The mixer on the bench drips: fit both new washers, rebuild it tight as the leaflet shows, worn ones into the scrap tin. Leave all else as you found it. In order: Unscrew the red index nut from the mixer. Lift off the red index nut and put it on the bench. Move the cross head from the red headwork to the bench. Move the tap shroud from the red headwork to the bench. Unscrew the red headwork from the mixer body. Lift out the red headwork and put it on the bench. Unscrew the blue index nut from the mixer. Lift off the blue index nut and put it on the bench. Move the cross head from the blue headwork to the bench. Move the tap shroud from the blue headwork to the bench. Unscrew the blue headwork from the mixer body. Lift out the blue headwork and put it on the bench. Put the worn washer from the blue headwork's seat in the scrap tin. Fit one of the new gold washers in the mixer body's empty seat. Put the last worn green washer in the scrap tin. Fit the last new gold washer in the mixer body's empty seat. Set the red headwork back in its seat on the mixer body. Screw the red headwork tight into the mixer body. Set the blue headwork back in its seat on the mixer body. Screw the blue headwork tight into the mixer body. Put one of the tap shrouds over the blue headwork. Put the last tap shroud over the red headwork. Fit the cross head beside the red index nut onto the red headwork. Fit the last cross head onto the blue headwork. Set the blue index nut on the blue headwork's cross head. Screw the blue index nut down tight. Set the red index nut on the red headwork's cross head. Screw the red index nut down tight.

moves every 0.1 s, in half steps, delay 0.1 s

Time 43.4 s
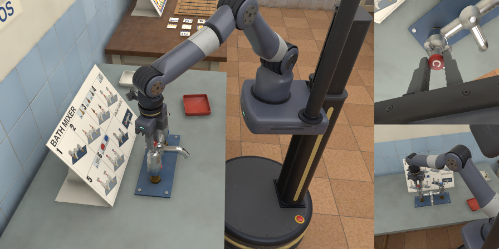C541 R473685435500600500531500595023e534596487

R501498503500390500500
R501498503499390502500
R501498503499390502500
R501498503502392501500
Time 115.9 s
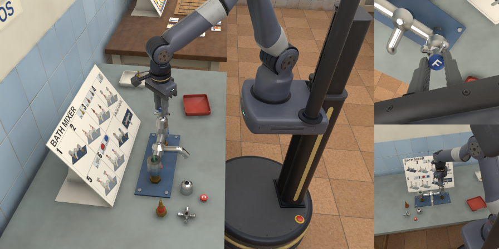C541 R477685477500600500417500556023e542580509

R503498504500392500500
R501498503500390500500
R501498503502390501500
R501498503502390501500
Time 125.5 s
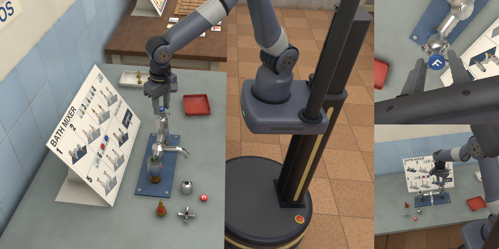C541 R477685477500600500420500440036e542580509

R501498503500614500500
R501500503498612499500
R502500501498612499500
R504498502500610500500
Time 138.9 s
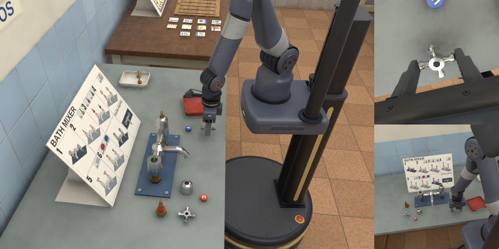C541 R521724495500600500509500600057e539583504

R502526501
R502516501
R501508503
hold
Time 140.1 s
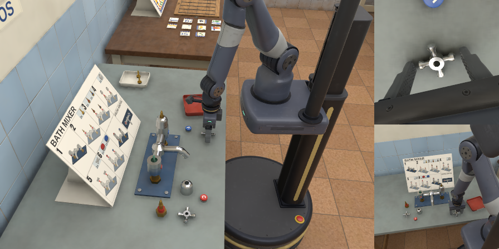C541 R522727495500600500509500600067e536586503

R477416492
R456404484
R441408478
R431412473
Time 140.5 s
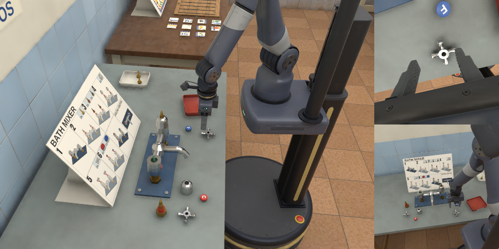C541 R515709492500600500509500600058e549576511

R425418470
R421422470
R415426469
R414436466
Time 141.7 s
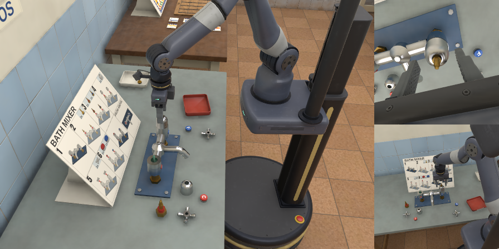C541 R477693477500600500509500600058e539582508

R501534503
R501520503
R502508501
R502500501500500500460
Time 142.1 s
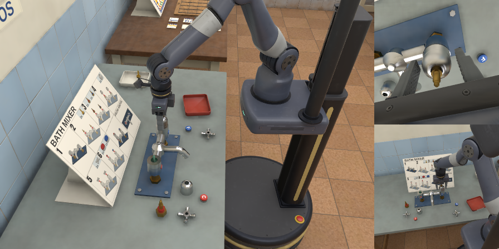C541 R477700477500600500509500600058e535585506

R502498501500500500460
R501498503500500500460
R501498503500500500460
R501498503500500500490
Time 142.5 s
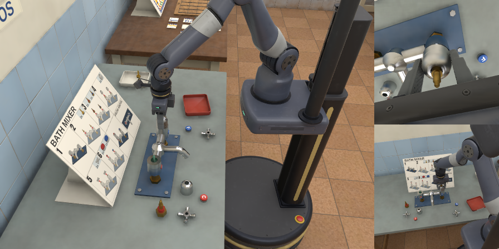C541 R477700477500600500509500600042e535586506

R502498501499500502490
R502498501499500502490
hold
hold
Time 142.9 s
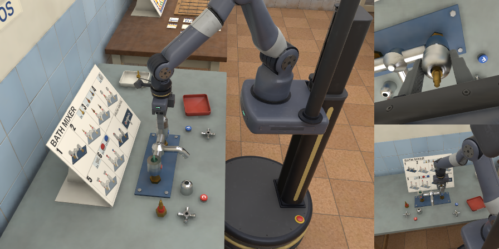C541 R477700477500600500509500600042e535585506

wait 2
R501478503
R501456503
R503444504
R504440502
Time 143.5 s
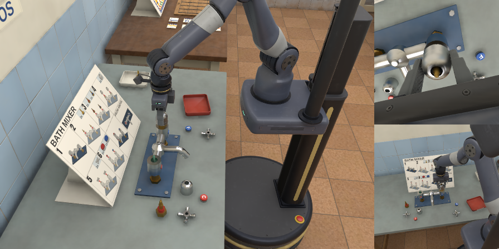C541 R477692478499600500509500600042e539583508

R502440501
R501440503
R501444516
R501454532
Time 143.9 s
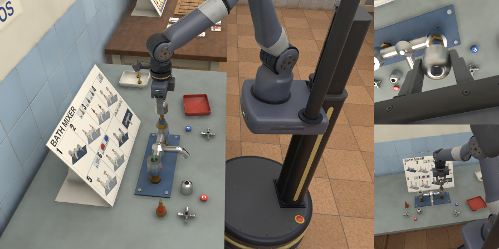C541 R477681478499600500509500600042e543580510

R502486560
R502520582
R500552590
R500572586
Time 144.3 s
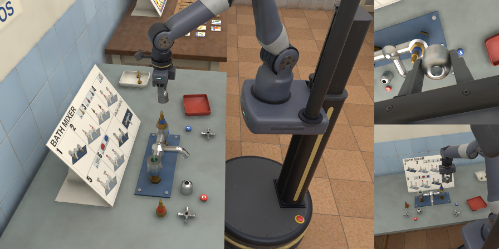C541 R478683494500600500509500600042e545577517

R501588575
R501596564
R501602550
R500604538500500500500
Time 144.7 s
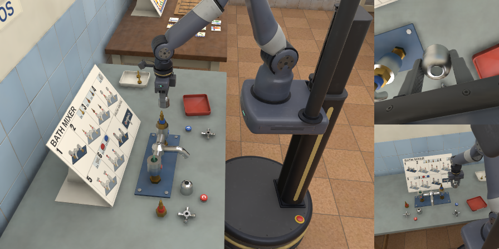C541 R478703508500600500509500600042e534583520

R502600526
R501590516
R501566507
R501542503
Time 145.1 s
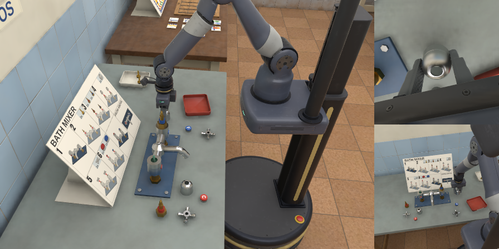C541 R478722511500600500509500600042e524591520

R502526501
R502518501
R502508501
hold
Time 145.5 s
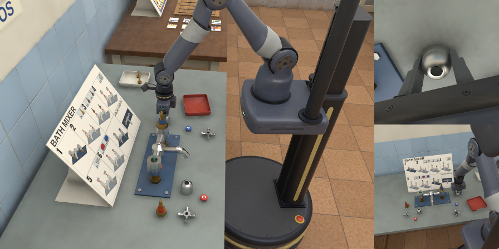C541 R478727511500600500509500600042e520595519

hold
R502502501500500500516
hold
hold
hold
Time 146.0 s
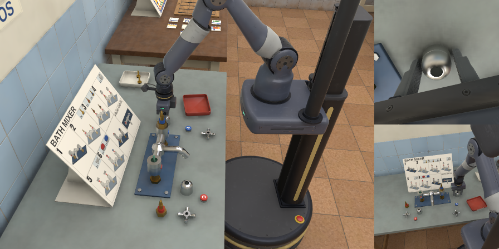C541 R478728511500600500509500600055e520595519

R502486501
R502462501
R503438499500514500489
R502418496500538500500
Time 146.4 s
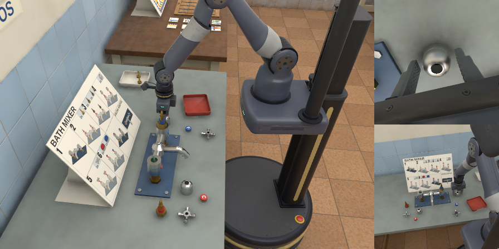C541 R478722511500600500510500599058e524591519

R500410487500568500500
R501404471500594500500
R503408456498608499500
R502414445498612499500
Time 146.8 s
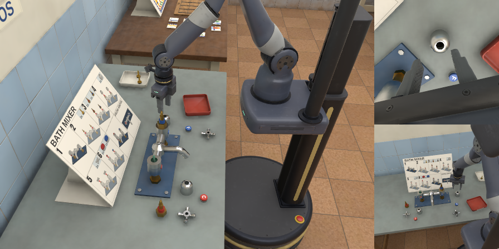C541 R478703507500600500561500579047e536582519

R502420436500614500500
R501428428500614500500
R502438422500612500500
R502450420498606499500
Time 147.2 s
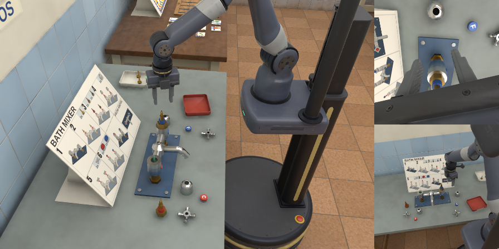C541 R478688494500600500599500516047e542579516

R501472428497592501500
R503504447499574502500
R501536471500548500500
R499558488
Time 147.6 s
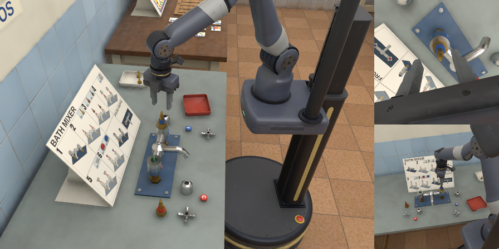C541 R478684478500600501585501447047e542580509

R500566500
R501560503
R503546504
R503534504
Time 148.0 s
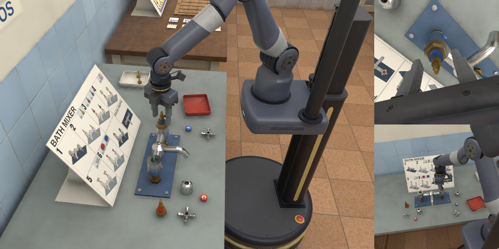C541 R477695477500600501582500443047e537584507

R501520503
hold
R502500501500502500460
R502498501500502500460
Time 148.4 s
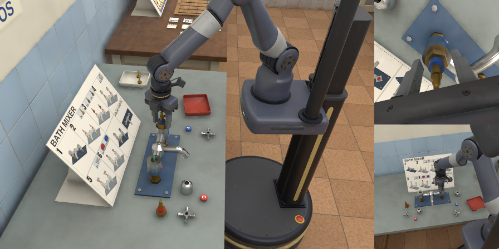C541 R477701477500600500582500443045e535586506

R502498501500500500460
R501498503
hold
hold
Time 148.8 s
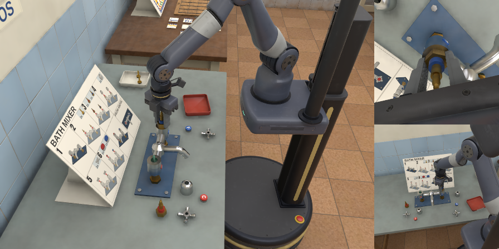C541 R477701477500600501582500442029e535586505

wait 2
R502498501500468500500
R502498501500436500500
R502498501500410500500
R501498503500394500500
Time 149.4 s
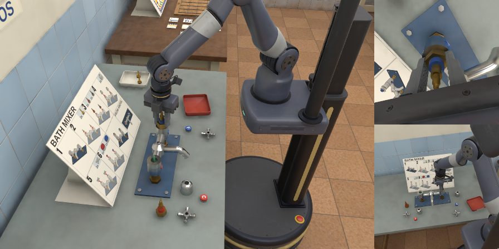C541 R477701477500600501595500469029e535586505

R501498503500386500500
R501498503500386500500
R501498503500386500500
R501498503500388500500
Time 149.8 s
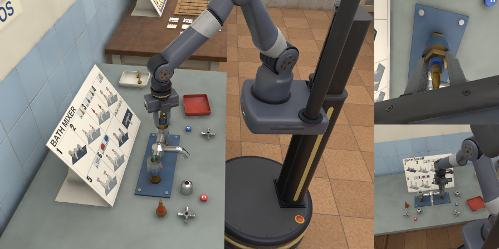C541 R477701477500600500581500559029e535586506

R502498501500386500500
R502498501500384500500
R502498501500386500500
R501498503500386500500
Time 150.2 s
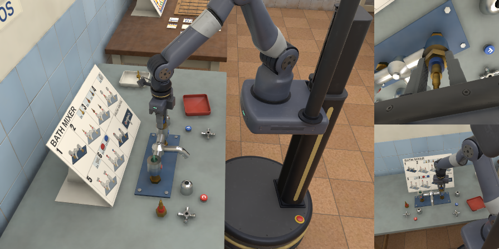C541 R478701477500600500509500600029e535586506

R501498503502388501500
R502498501502388501500
R502498501502384501500
R502498501502386501500
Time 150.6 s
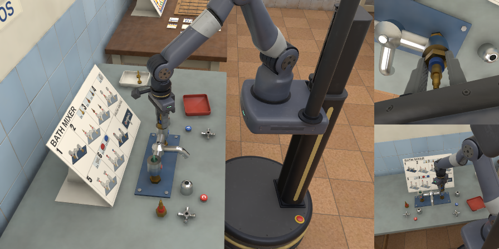C541 R478701478500600500439501579029e535586506

R502498501502388501500
R502498501502392501500
R502498501501402503500
R502498501501422503500
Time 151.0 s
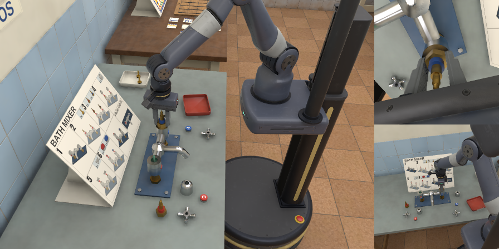C541 R477700478501600500400501502029e535586506

R502498501501456503500
hold
R502498501499498502500
hold
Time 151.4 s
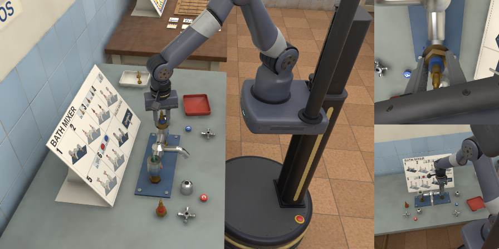C541 R477700478501600500402501482029e535586506

hold
R502498501499500502516
hold
hold
hold
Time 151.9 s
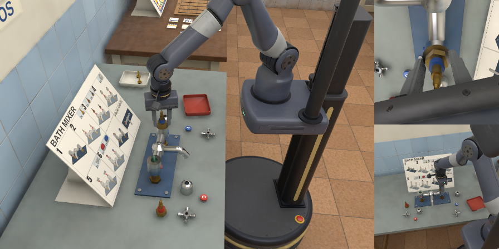C541 R478700477500600500402500482045e535586506

R501498503500506500500
R501498503500534500500
R501498503500566500500
R502500501500592500500
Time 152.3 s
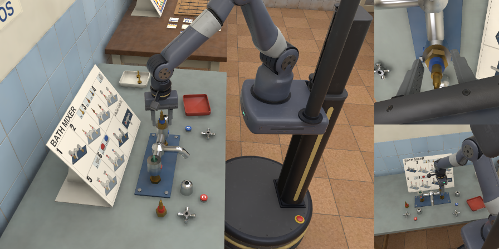C541 R477700477500600500400500499045e535586506

R502500501500606500500
R502498501500610500500
R501498503500612500500
R501498503500614500500
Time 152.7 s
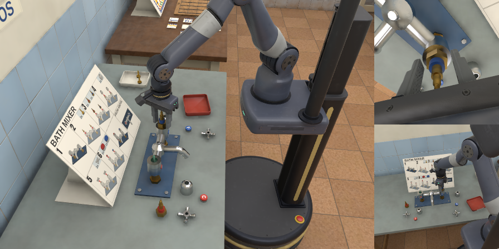C541 R477700477500600500421500562045e535586506

R501498503498614499500
R502498501497612501500
R502498501499612502500
R502498501500612500500
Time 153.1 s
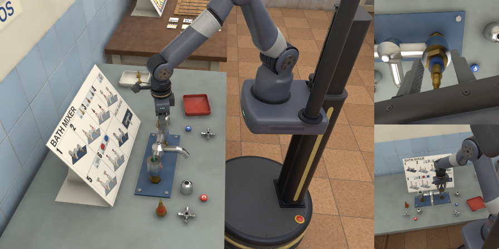C541 R477700477500600500494500600045e535586506

R501500503500612500500
R501500503500612500500
R502498501500614500500
R502498501498612499500
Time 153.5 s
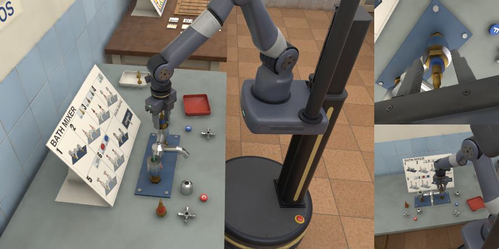C541 R477700477500600500578500563045e535586506

R501498503499610502500
R501498503499612502500
R502498501500612500500
R504500502500606500500
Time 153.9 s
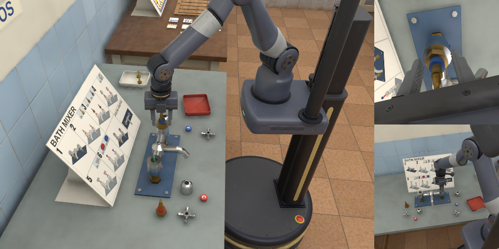C541 R477700477500600500600500495045e535586506

R502500501500596500500
R501498503499576502500
R501498503500552500460
R501498503500526500460
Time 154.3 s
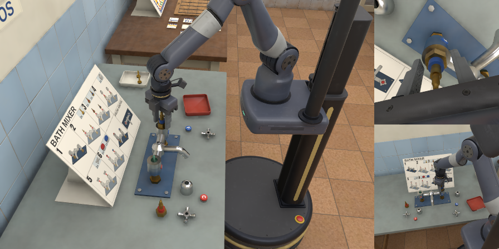C541 R477701477500600500573500432045e535586506

R502498501500508500460
R502498501500500500464
hold
hold
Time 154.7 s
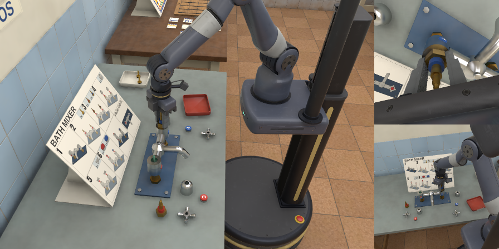C541 R477700477500600501565500424029e535586506

R502498501500494500500
R502498501500468500500
R502498501500438500500
R501498503500410500500
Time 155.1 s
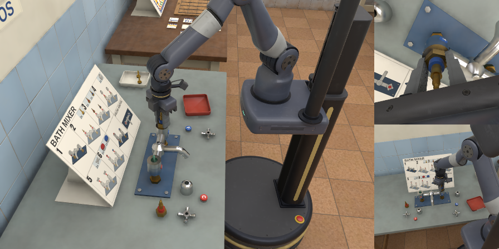C541 R477700477500600501572500431029e535586506

R501498503500392500500
R501498503500384500500
R501498503500384500500
R501498503500384500500
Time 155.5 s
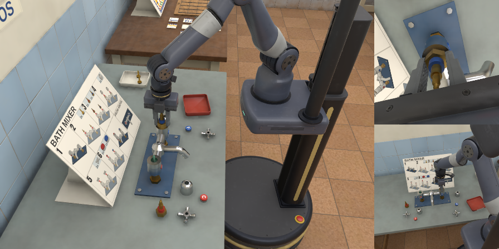C541 R477700477500600500600500509029e535586506

R501498503500382500500
R501498503500382500500
R501498503500380500500
R501498503500382500500
